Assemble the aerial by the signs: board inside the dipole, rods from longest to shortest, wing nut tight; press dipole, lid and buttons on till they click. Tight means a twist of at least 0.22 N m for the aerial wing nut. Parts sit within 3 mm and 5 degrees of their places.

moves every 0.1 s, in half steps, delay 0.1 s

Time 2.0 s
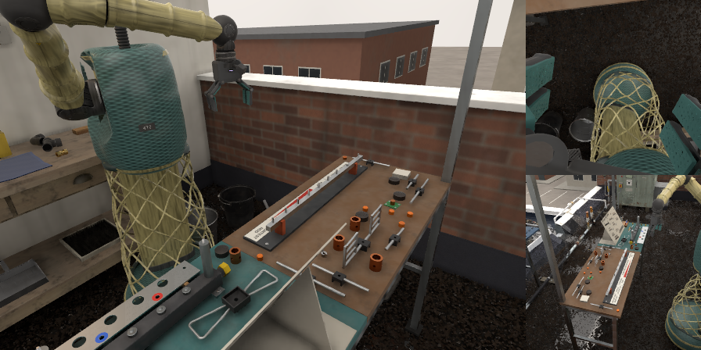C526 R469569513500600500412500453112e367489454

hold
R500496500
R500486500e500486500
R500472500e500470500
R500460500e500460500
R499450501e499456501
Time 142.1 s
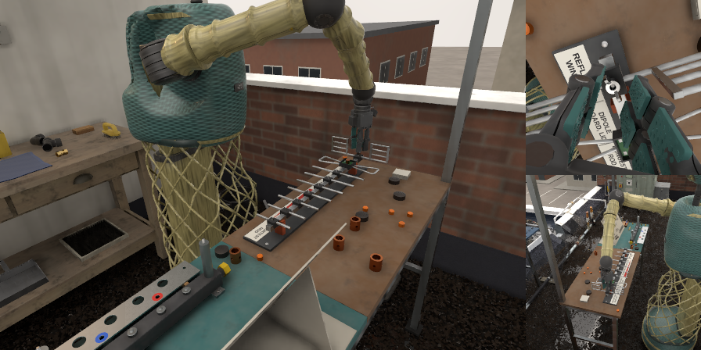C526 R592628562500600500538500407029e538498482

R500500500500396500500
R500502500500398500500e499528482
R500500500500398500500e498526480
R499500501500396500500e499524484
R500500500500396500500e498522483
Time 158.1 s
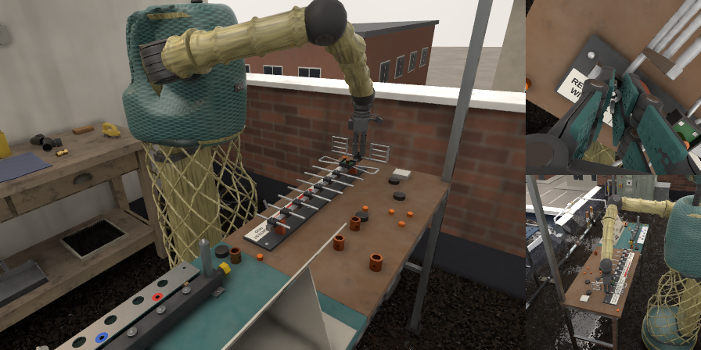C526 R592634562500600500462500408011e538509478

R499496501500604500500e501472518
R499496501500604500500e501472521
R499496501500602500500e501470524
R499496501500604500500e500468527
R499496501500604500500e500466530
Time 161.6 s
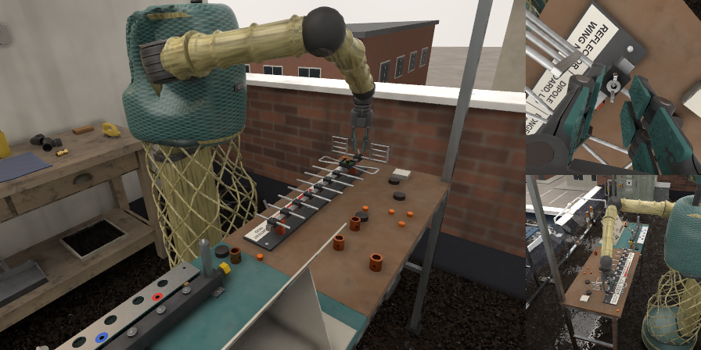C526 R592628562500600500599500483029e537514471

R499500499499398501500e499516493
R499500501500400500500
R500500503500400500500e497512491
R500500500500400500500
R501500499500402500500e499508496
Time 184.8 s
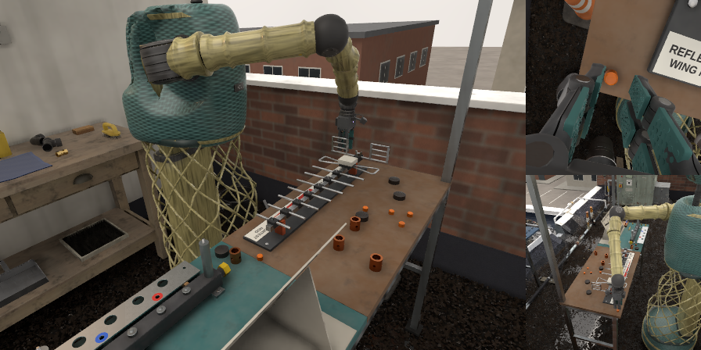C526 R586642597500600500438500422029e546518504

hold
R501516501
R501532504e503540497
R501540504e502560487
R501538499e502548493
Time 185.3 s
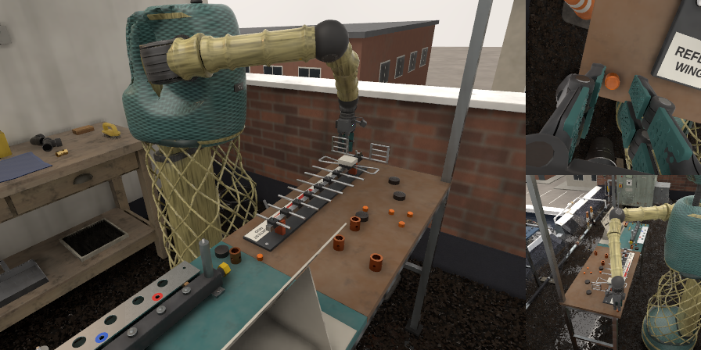C526 R586646598500600500438500422029e547522504

R501534499e501530501
R499528501e501522504
R499518501e501514504
Re500504500
hold
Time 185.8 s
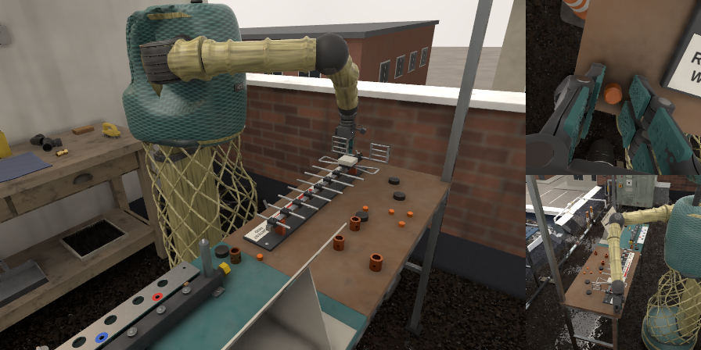C526 R587653598500600500438500422029e547531504

hold
hold
R499500501500500500479
hold
hold
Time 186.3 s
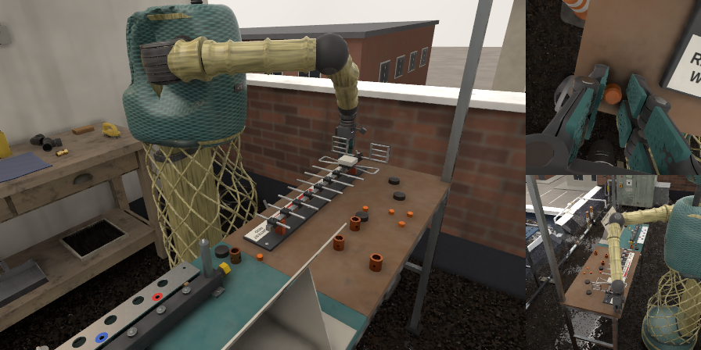C526 R586653598500600500438500422015e547531503

hold
R500494500
R500472500
R500444497e498464489
R497418491e494450476
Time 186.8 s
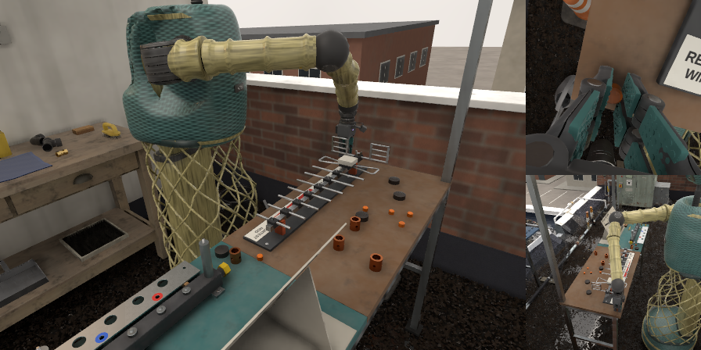C526 R587649598500600500438500422014e547529503

R495404483e490436468
R488400470e485432457
R485406454e478436441
R478420436e473440432
R476434421e466444422
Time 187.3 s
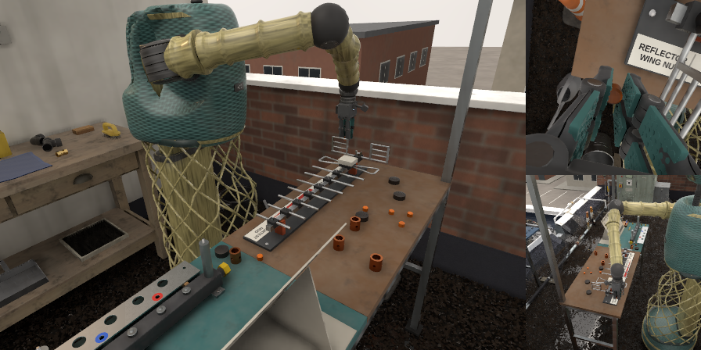C526 R584624589501600500438500422014e543512492

R475452411e462458415
R471466401e458466411
R470482397e455476411
R470494394e452482413
R469506396e452490419
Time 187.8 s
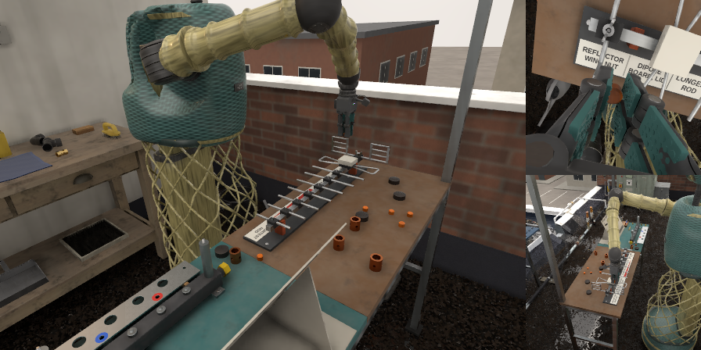C526 R577614563500600500438501422014e533500469

R468512398e451494420
R470522400e452502425
R473528400e450506426
R472536406e454512436
R474542413e458516443
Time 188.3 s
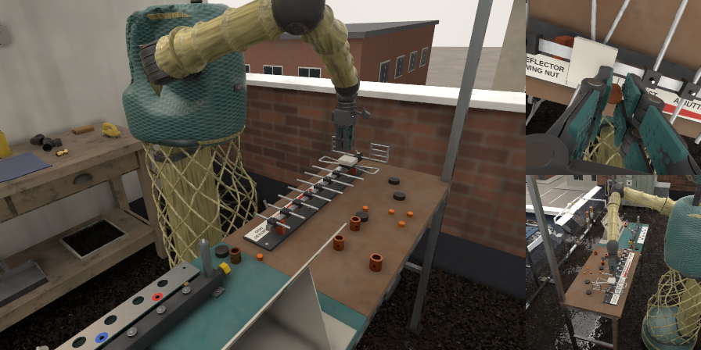C526 R569619535500600501438501422014e519499446

R480546434e472520461
R487540460e485522475
R495522483
R500506497
hold
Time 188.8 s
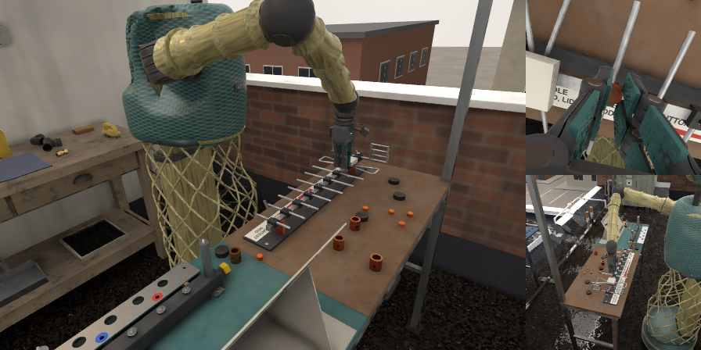C526 R566628522500600500438500422014e512504436

hold
hold
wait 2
R501500504
hold
hold
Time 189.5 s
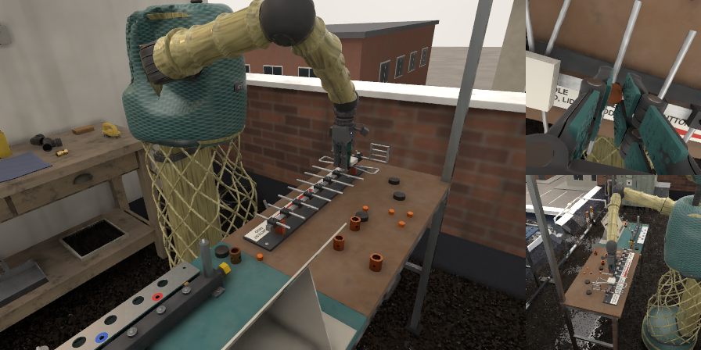C526 R566628522500600500438500422014e513504436

hold
R485506514
R474512522
R481512515
R494510505
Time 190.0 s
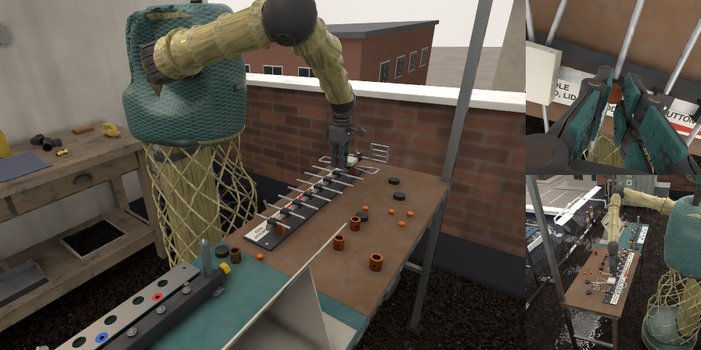C526 R563630525500600500438500422014e514504438

R499512501
R500512500e503514500
R500516500e502518496
R500520500
R500522500
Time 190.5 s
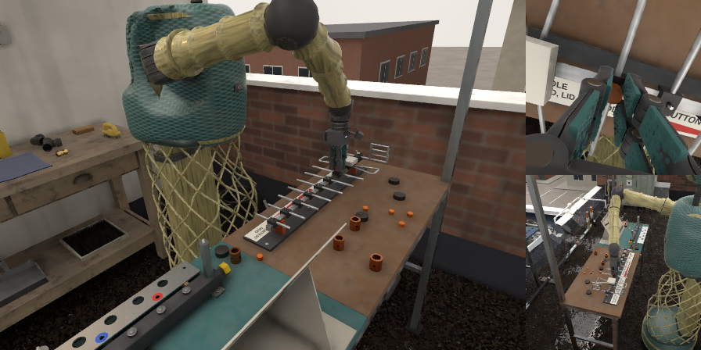C526 R562633525500600500438500422014e515507438

R500524500
R500526500
R501524501500500500500
R501512501
R501500501
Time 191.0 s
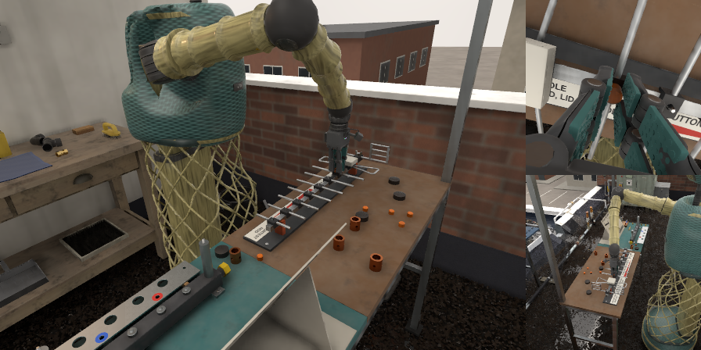C526 R562634525500600500437500422014e515507438

R501496501
hold
R500496500
hold
R500496500500500500512
hold
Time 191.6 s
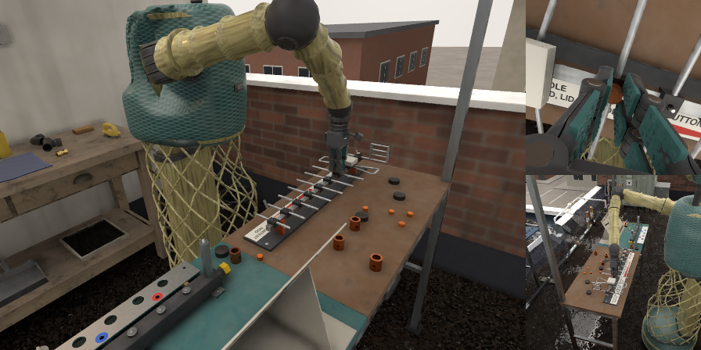C526 R562634525500600500437500422014e515506439

hold
hold
R501496501e499504499
R503476500e492492494
R506458492500500500503e483478488
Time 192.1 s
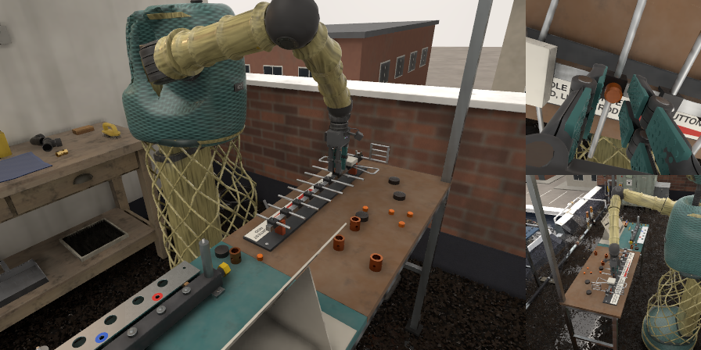C526 R562633525500600500437500422026e515506438

R530466467e482484487
R556490443e484504482
R571508429e487520480
R574516426e493522487
R572520428e496524490
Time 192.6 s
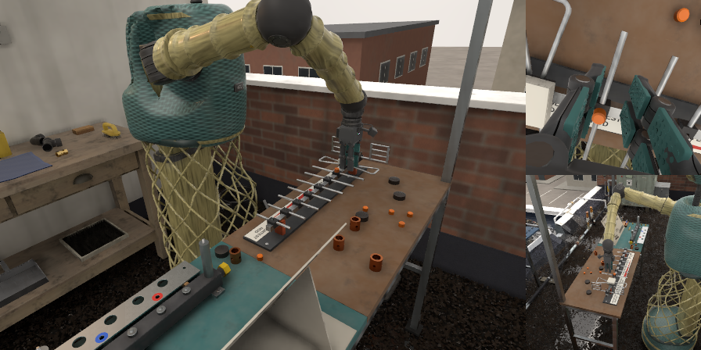C526 R573628515500600500437500422029e511505434

R569518430e499532490
R569520430e502532493
R569524428e507534499
R569526428e506534500
R569524430e510534505
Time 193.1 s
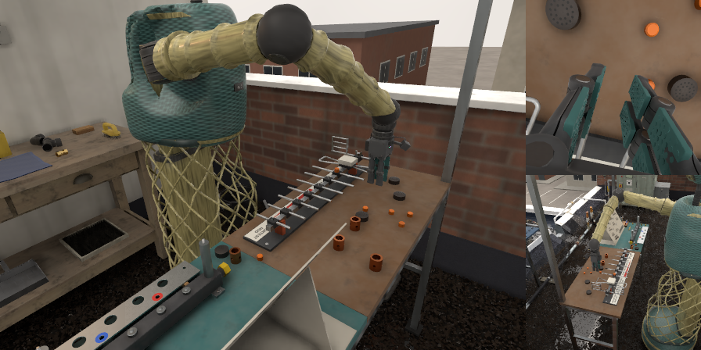C526 R593633495500600500437500422029e511514432

R568524432e512538508
R566526436e515540510
R553526448e517538512
R540520463e512528510
R518512484
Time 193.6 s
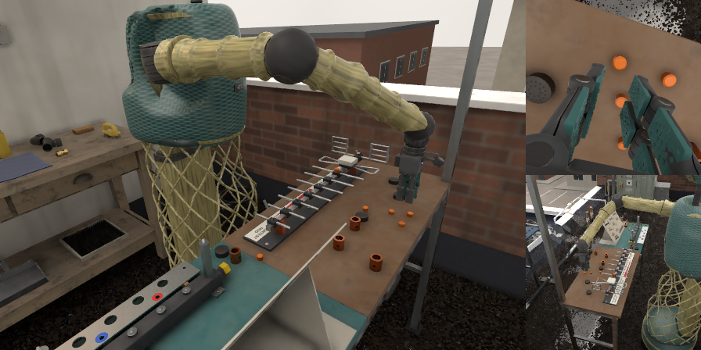C526 R611640477500600501437500422029e514525434

R504502496
hold
hold
R500516500
R500532500
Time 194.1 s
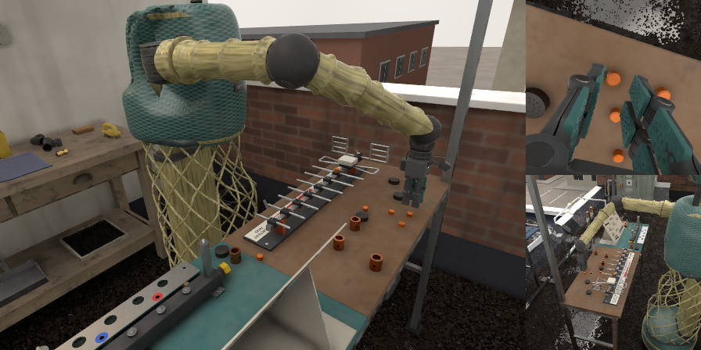C526 R613642475500600500437500422029e515527435

R501538501
R501536501
R499534501e506524503
R500526500e503522503
R500516500e501514501
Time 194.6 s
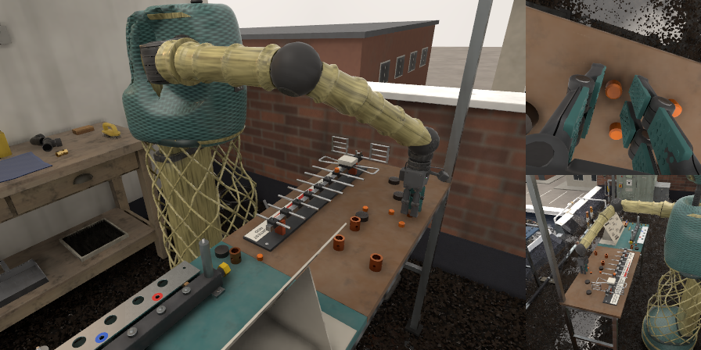C526 R613651475500600500437500422029e517532436

hold
R499500501
hold
R500498500500500500479
hold
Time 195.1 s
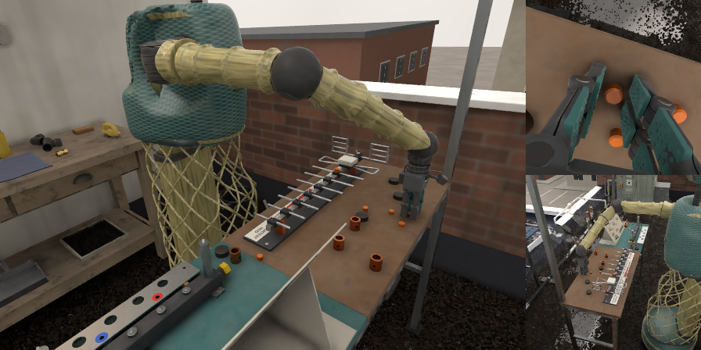C526 R613653475500600500437500422029e517534436

hold
hold
R500486500
R500462500
R488438508e488456487
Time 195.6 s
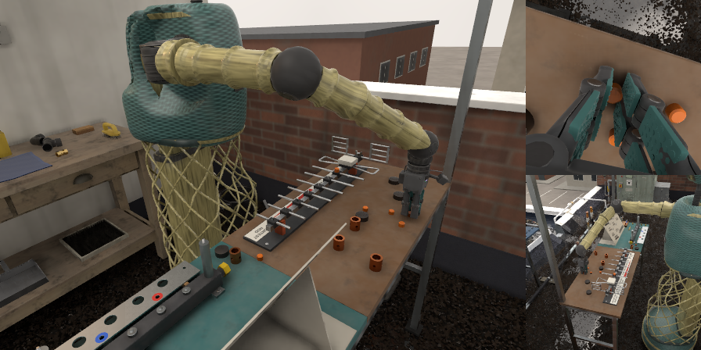C526 R613652475500600500437500422014e517533436

R468428521e477446478
R446434533e470444473
R430448543e468444475
R420464552e472454479
R414474555e471456481
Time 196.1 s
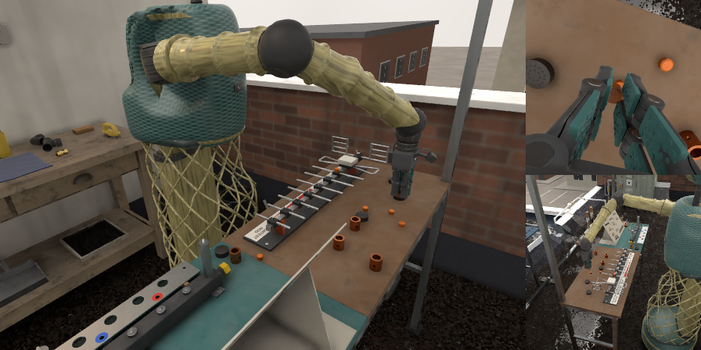C526 R603636481501600500437501422014e510518430

R412480555e474460483
R412482555e475466485
R413484556e482474489
R412488558e485476492
R413488556e487476495
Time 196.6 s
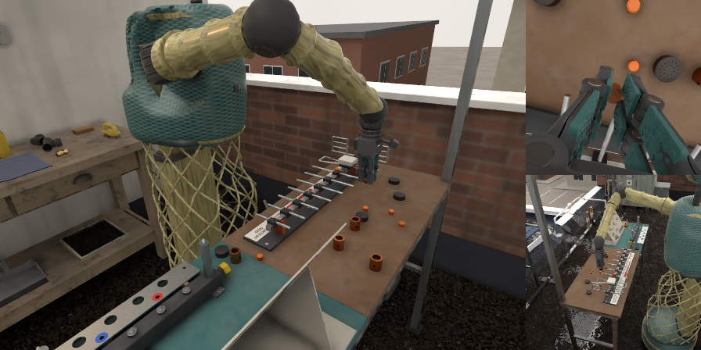C526 R579630495501600500437501422014e503508426

R413492553e490480498
R422496548e494486500
R441502539e500492503
R464504526e503498503
R485504511
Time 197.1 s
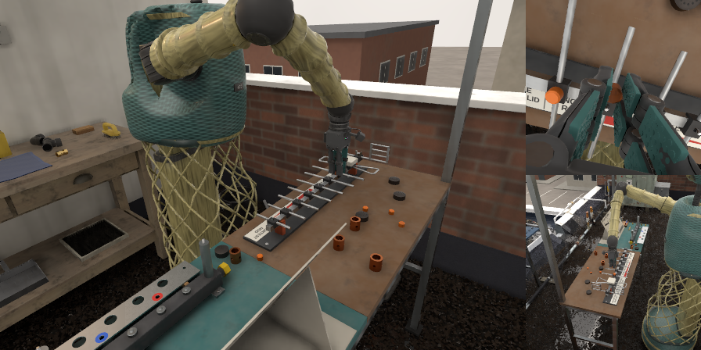C526 R557628508501600500437500422014e501502426

hold
hold
hold
R487504512
R475510523
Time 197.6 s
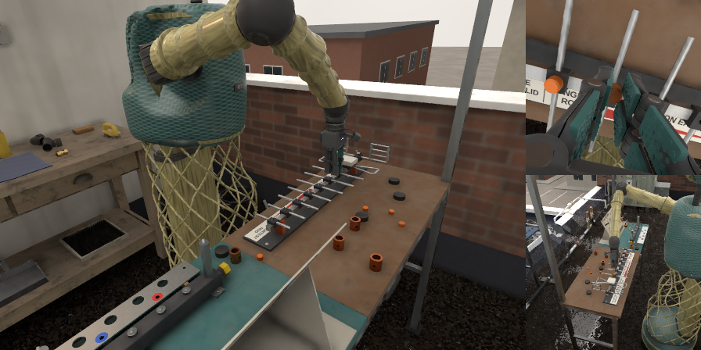C526 R555628509500600500437500422014e501503426

R481514518
R493512507
R499510501
R500512500
R500516500e502516496
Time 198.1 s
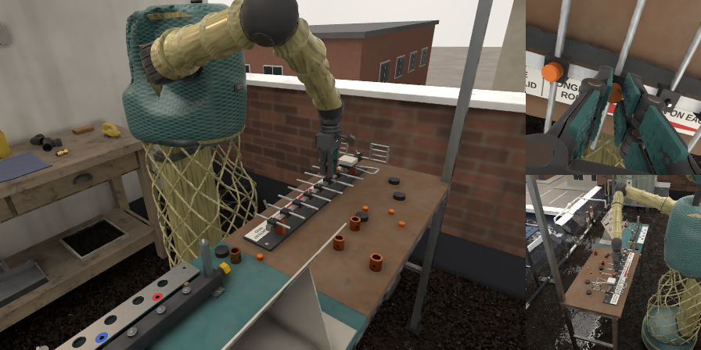C526 R552631513500600500437500422014e503504427

R500520500
R500522500
R500526500
R500528500
R500524500
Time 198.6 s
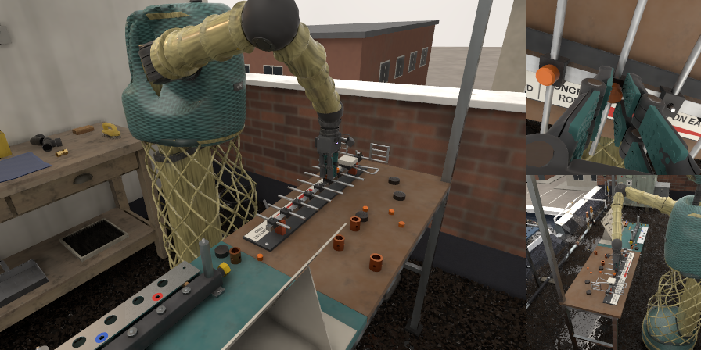C526 R551634513501600500437500422014e504506427

R501512501
R501500501
R501498501
hold
R500496500
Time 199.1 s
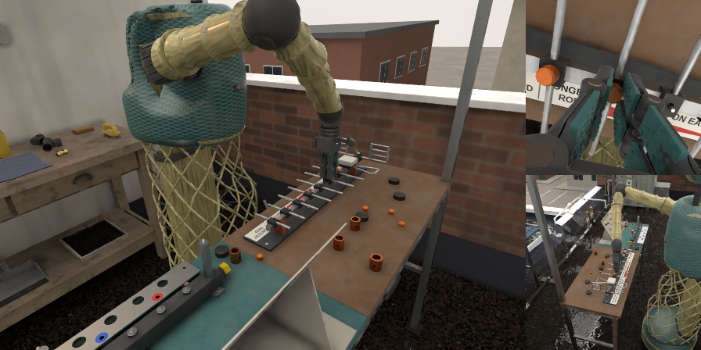C526 R552634513500600500437500422013e504505427

Re496504496
hold
hold
R500496500500500500512
hold
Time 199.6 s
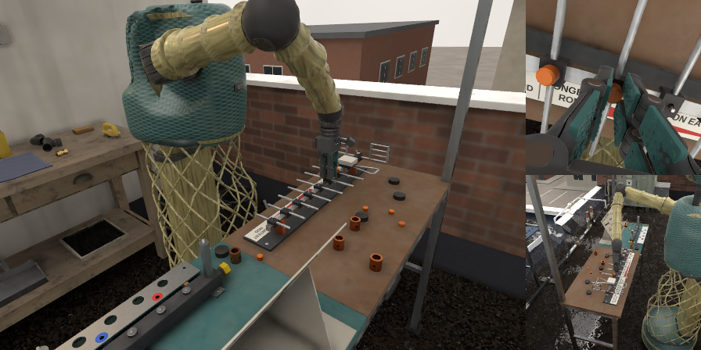C526 R552634513501600500438500422013e504506427

hold
hold
R500498500
R501478501
R507458496500500500503
R535468476e486484494
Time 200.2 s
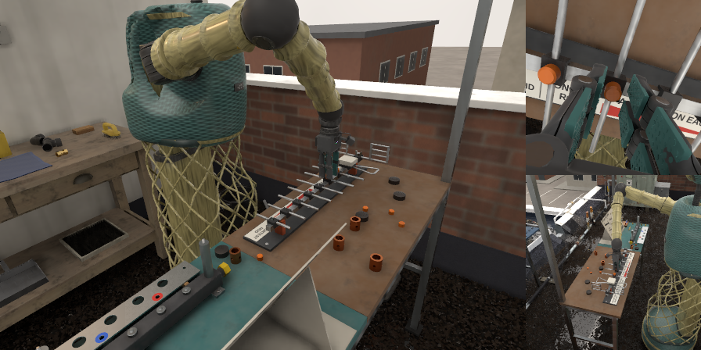C526 R552631512501600500437500422026e503504427

R564492454e492510491
R577512442e499522493
R581520441e506526497
R580522445e511532500
R578522446e515532505
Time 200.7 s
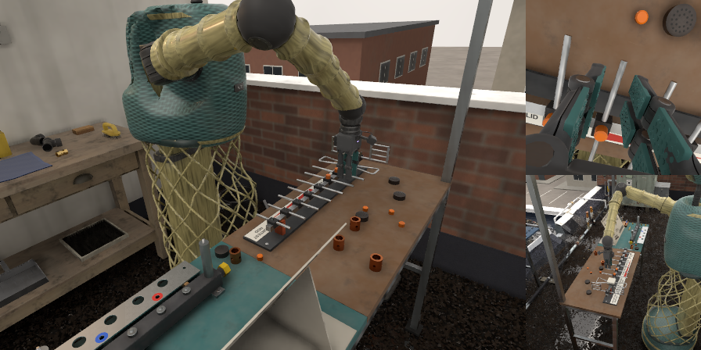C526 R568630501500600500437500422029e502505425

R579528444e517534506
R579530444e519538509
R577530445e522540512
R571530447e522542512
R558528460
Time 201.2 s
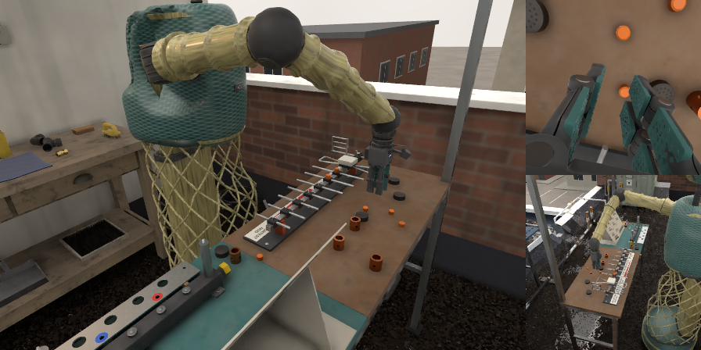C526 R590637486500600500437500422029e506515427

R542524472
R520514487499500499500
hold
hold
hold
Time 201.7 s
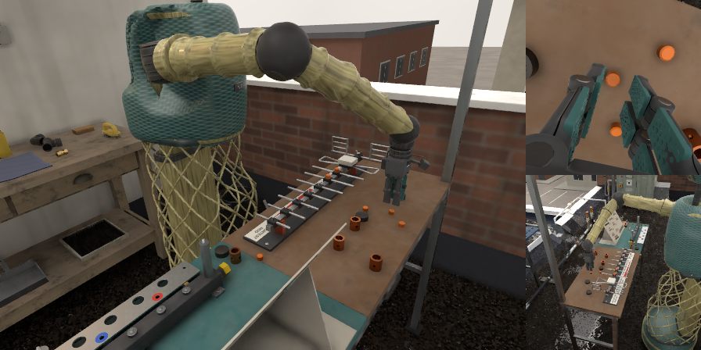C526 R600642479500600500437500422029e509521429

hold
R501516501
R501532501
R500538500e506528503
R500536500e506528503
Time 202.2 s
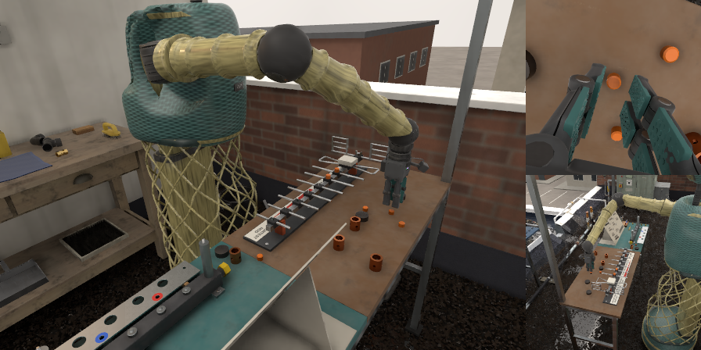C526 R600645479500600500437500422029e511523430

R499534499e507526505
R500528500
R499516501
hold
hold
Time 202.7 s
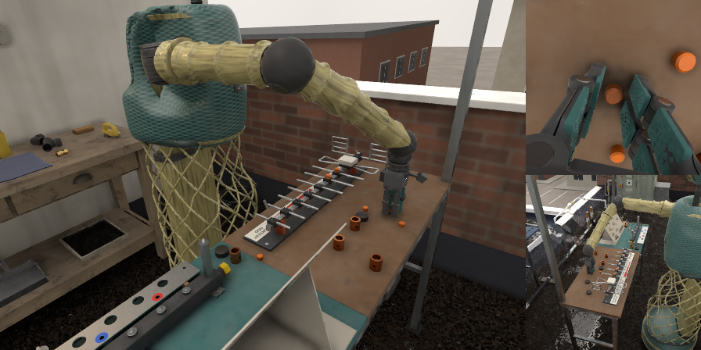C526 R600653479500600500437500422029e512528431

R500498500500500500479
hold
hold
hold
R500496500
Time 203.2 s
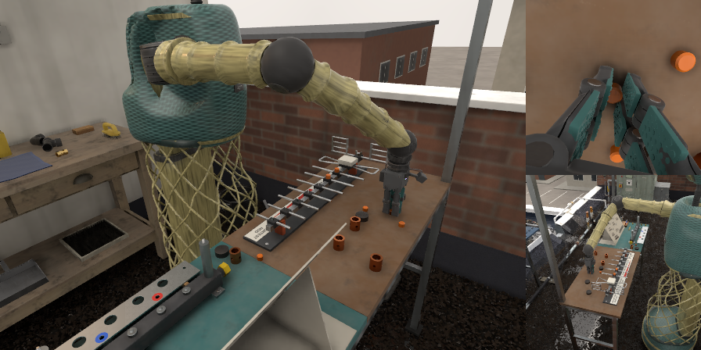C526 R600653479500600500437500422014e512528431

R500474500
R497448503e489468491
R477428510e478454482
R453426517e467440476
R430438524e461444473
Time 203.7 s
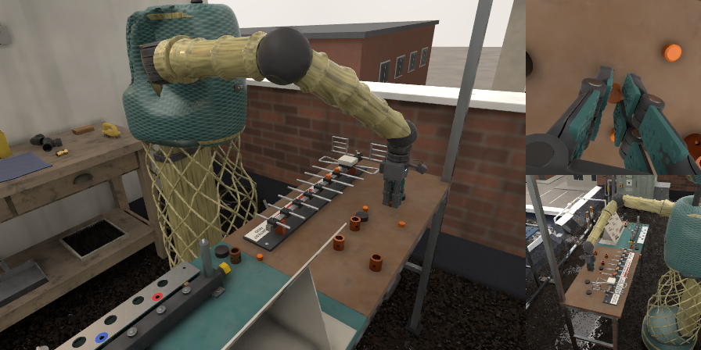C526 R598644480500600500437500422014e509522429

R413454529e457450472
R404468532e457454474
R401474535e457460474
R400480536e458468476
R401482535e464476479
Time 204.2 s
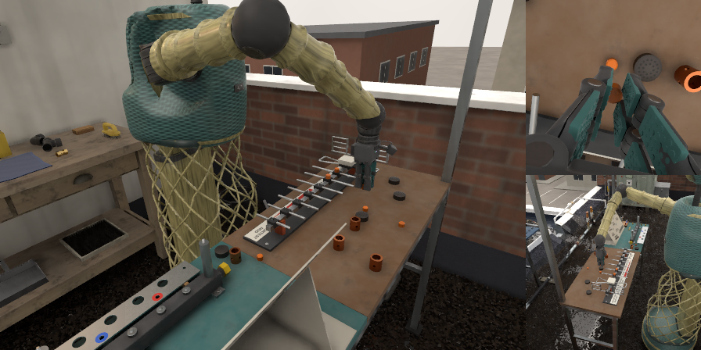C526 R574631487501600500437500422014e497507421

R401488535e465478480
R405490533e471480486
R421498527e478492488
R444502519
R470504512
